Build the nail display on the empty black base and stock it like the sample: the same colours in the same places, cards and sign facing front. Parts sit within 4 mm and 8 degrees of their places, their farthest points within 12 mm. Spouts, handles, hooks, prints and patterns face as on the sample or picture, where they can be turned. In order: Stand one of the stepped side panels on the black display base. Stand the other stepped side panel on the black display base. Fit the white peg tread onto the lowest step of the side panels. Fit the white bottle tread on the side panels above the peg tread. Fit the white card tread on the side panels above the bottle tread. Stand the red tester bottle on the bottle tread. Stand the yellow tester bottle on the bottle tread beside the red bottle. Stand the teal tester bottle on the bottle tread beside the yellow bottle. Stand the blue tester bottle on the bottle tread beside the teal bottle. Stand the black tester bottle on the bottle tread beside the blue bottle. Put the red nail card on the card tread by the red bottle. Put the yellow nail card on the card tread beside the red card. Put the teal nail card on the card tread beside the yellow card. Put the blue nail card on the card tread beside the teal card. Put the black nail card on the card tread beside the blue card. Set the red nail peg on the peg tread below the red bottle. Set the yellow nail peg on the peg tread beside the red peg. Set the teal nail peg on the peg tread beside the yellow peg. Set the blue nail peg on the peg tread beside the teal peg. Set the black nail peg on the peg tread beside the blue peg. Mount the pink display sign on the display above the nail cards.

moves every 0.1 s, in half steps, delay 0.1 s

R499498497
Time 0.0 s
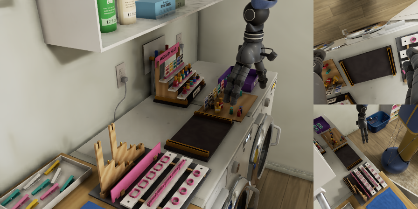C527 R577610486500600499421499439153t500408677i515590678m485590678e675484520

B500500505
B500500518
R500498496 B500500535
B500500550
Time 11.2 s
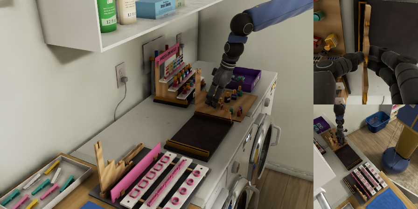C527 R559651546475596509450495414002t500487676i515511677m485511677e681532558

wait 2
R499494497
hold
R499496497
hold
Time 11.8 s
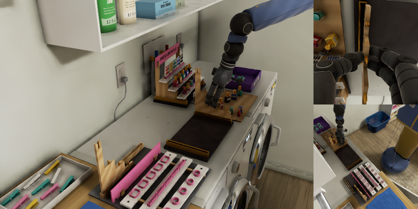C527 R559651546475596509450495414002t500487676i515511677m485511677e681532558

hold
hold
R504496500500500504500
R508498503502500507500
R509500505503500510500
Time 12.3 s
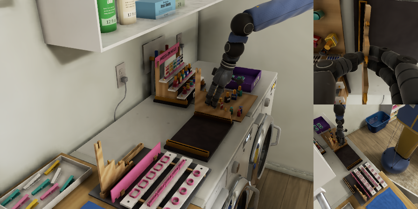C527 R559651547473596509450494414002t500487676i515511677m485511677e683533559

R507502505503500510500
R506506502
R503508497
R501508496
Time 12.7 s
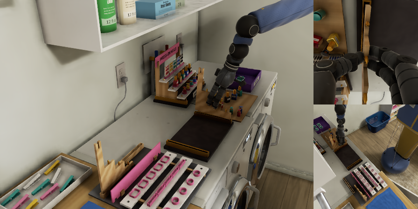C527 R560653548469595510450493414002t500487676i515511677m485511677e687535560

R501506496499500502500
R506504496
R509502493
R507506494501500498500
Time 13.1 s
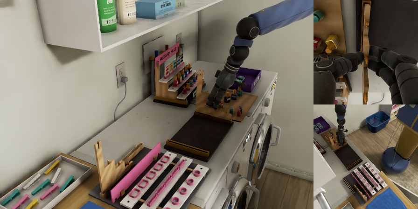C527 R561654547468594510450492414002t500487676i515511677m485511677e688536561

R501510496498500495500
R499512497496500492500
R501494496501500503500
hold
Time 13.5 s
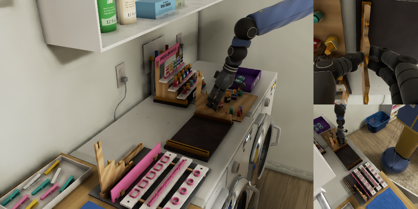C527 R560655547470595510450493413002t500487676i515511677m485511678e687536560

R505492498
hold
hold
hold
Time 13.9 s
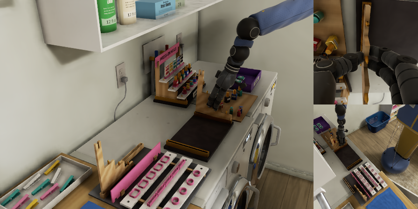C527 R561654547468594510450493413002t500487676i515511677m485511677e688536561

R501496496
R503496497
R506498496499500502500
R508500495499500504500
R510502495
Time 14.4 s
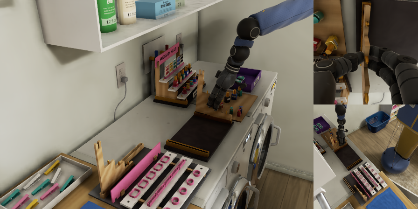C527 R561654547468594510450492413002t500487675i515511677m485511677e689536561

R511504493499500502500
R501496498500500500500
R499496497
hold
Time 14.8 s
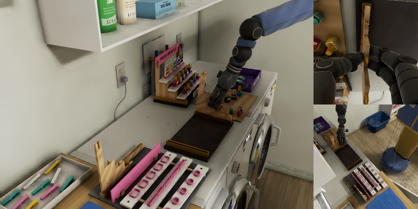C527 R561654547466594510451491413002t500487676i515511677m485511677e690537561

hold
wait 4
R501496496
R504498495499500497500
R506500496
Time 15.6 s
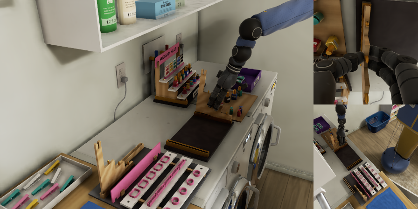C527 R561654547466594510451491413002t500487676i515511677m485511677e690537561

R507502494497500497500
R507504494497500497500
R506506496496498494500
R501496498500500500500
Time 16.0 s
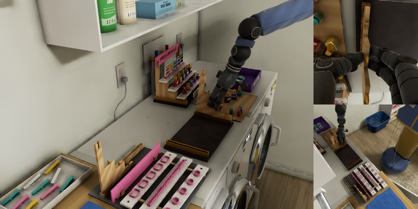C527 R561654547467594508451491414002t500487675i515511677m485511677e690537561

hold
R503496497
hold
hold
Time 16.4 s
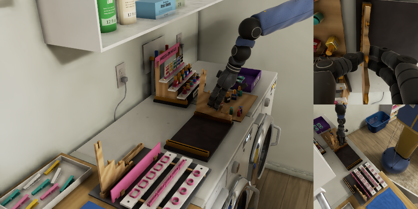C527 R561654547467594509451491413002t500487675i515511677m485511677e690537561

hold
hold
R504496495
R505498493
R507500492499500497500
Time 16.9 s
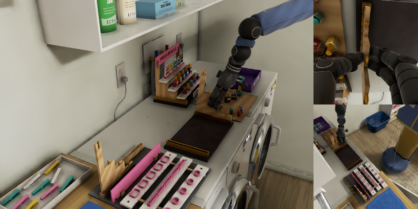C527 R561654547467594509451491413002t500487675i515511677m485511677e691537561

R510502491498500495500
hold
R504506495498500493500
R501510498495500490500
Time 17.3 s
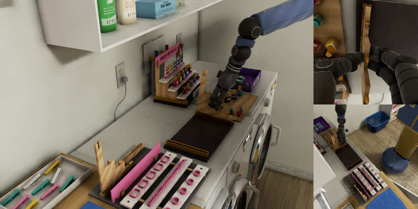C527 R562654546469595508451491414002t500487675i515511678m485511677e689537561

R496512500493500489500
R495510502493500489500
R503496497501500503500
R504494495504500506500
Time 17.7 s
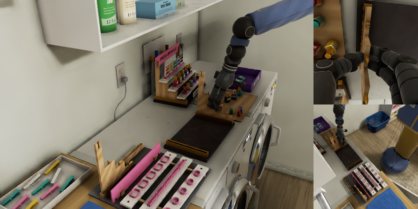C527 R562655547473596505450491414002t500487675i515511678m485511677e687537560

hold
hold
hold
hold
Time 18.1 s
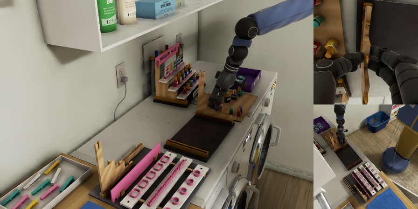C527 R562655547471596506450491414002t500487675i515511678m485511677e687537561

R503496497
R506496496
R509496493499500502500
R512496490500500504500
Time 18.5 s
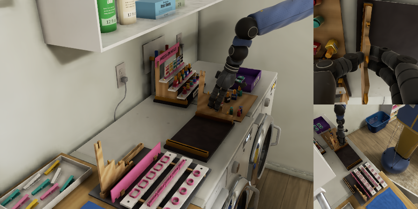C527 R562655547471595506450491414002t500487675i515511678m485511677e688537561

R515498488
R512498490501500503500
R509500493t500520490i500481491m500482492
R504502495497500497500
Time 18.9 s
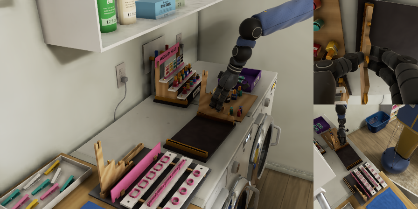C527 R564655545468595507450490414002t500487675i515512678m485511677e691538562

R498504499495500492500
R494508500495500490500
R493510502495498492500
R503496499499500502500
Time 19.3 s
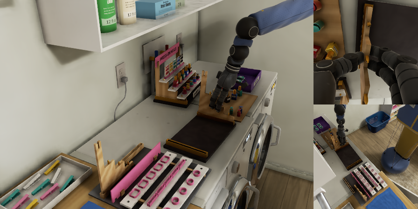C527 R563655546473596504450490414001t500487675i515512678m485511677e688538561

R505494498
hold
hold
hold
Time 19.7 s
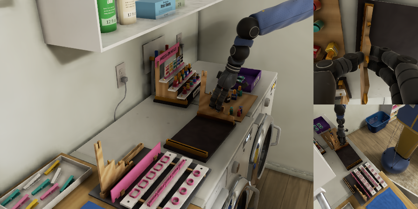C527 R563655546471596504450489414002t500487675i515512678m485511677e689538561

hold
hold
R504496495502500501500
R507496492
R510496489504500501500
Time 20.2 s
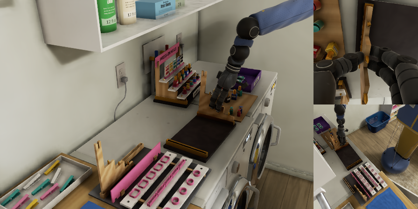C527 R563655546471596505450489414002t500487675i515512678m485511677e689538561

R513496488504500501500
R515498488503500503500
R513498488
R510502491501498498500
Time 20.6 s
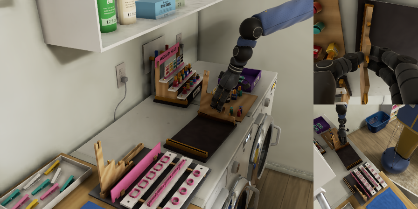C527 R565655544469595508449490414002t500487675i515512678m485510677e692538562

R498496499501500498500
hold
Rm500484493
hold
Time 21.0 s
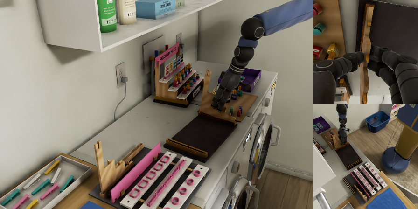C527 R565655544469595508449491414002t500487675i515512678m485510677e692538562

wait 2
R498498499498500499500
R498498499499504497500
R498500499498506495500
R496500499498506493500
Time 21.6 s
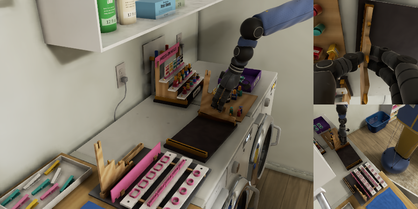C527 R565655544471595508447491416002t500487675i515512678m485511677e690538561

R496502499496506492500
R496502500496504492500
R495504502495502492500
R493506502494500493500
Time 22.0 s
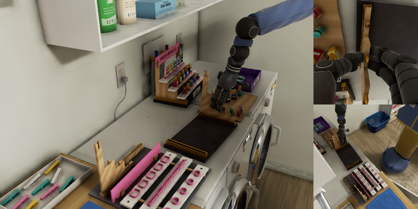C527 R564655545476597506444491417002t500487675i515511678m485511677e686538561

R493506502496500494500
R495506502498500495500
hold
R497504501499500497500
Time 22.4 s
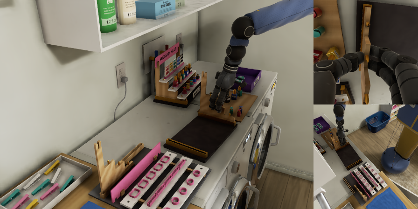C527 R564656545478598504445491417001t500487675i515511678m485511677e684538560

hold
hold
R498508499498500499500
R500514500
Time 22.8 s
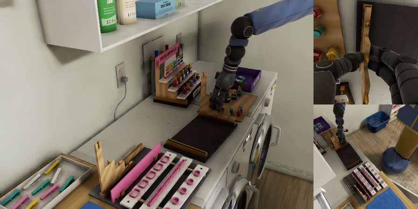C527 R564656545479598503445491417001t500487675i515511678m485511677e683538560

R502520501496500499500
R503526499494500498500
R505526498
R506524496
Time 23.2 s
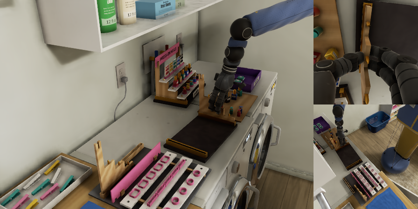C527 R564659545479598501445489417001t500487675i515511677m485511677e683540560

R505520498498500499500t500521490i500483493m500483493
hold
R503514497
R501510496
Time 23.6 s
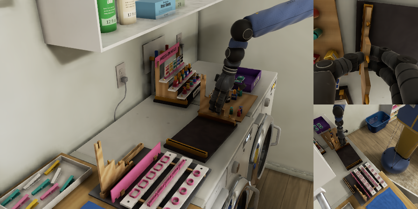C527 R564659545478598500445488417001t500488675i515511678m485511677e684540560

R501506498e498498499
R499502497
hold
hold
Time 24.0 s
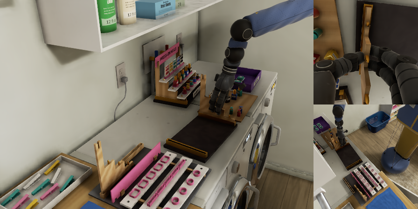C527 R564659545479598500445488417002t500487675i515511678m485511677e684539560

hold
R501502498500500500500t500511495i500491496m500491496
R501500498t500501500i500499500m500499500
R501496498t500498500i500501500m500501500
R501490496t500497500i500503500m500502500
R500472496t500497500i500504500m500503500
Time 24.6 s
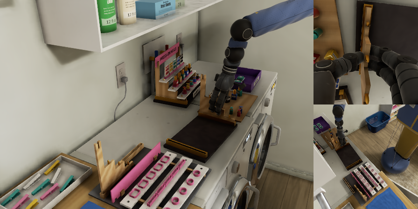C527 R564659545479598500445488417005t500486676i515513678m485512677e684539560

R501450496t500495500i500507500m500506500
R506434489500496500500t500494501
R513434477500492500500m500505501
R514444452502484501500t500494501i500506500m500507501e507474498
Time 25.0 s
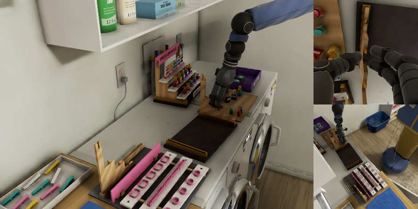C527 R564650545479598500446488417015t500480676i515519678m485517677e686536560

R509460424502476501500t500495500e498474495
R485474403502468501500m500505500e468480488
R461484392502462501500e439490482
R438488392502460501500e419494477
